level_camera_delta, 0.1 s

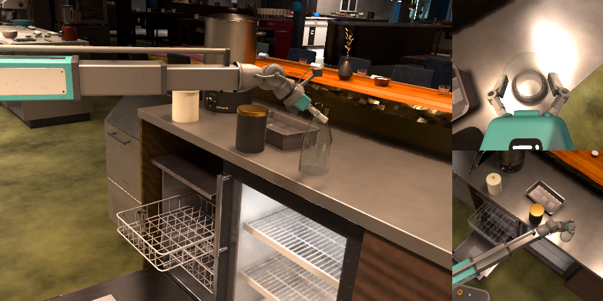R 294 313 1178, 82 57 6, 8 0 -100, 64. Camera 1298, 2 34 94, 100 -5 0

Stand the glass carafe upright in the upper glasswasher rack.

R500500500500500501460
